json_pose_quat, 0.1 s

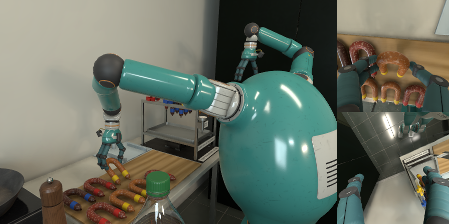R 329 -278 402, 0 0 -100, 0 100 0, 126, tips 0 -75 146, 12 74 147, -12 74 147. L 390 452 72, -8 7 -99, 39 -92 -10, 65, tips 0 43 145, 12 -40 147, -12 -39 146. Base. Camera -476 757 504, 81 -54 -23, -55 -83 1
{"right": {"position": [0.329, -0.278, 0.402], "rotation": [0.000, 0.001, 1.000, 0.001], "gripper": 0.126, "thumb": [0.000, -0.075, 0.146], "index": [0.012, 0.074, 0.147], "middle": [-0.012, 0.074, 0.147]}, "left": {"position": [0.390, 0.452, 0.072], "rotation": [0.042, -0.978, -0.200, 0.032], "gripper": 0.065, "thumb": [0.000, 0.043, 0.145], "index": [0.012, -0.040, 0.147], "middle": [-0.012, -0.039, 0.146]}, "base": [0.000, 0.000, 0.000]}

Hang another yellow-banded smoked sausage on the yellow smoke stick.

{"right": {"position": [0.329, -0.279, 0.402]}, "left": {"position": [0.394, 0.442, 0.111], "rotation": [0.045, -0.978, -0.201, 0.004], "gripper": 0.049, "thumb": [0.000, 0.025, 0.142], "index": [0.012, -0.024, 0.144], "middle": [-0.012, -0.026, 0.144]}}
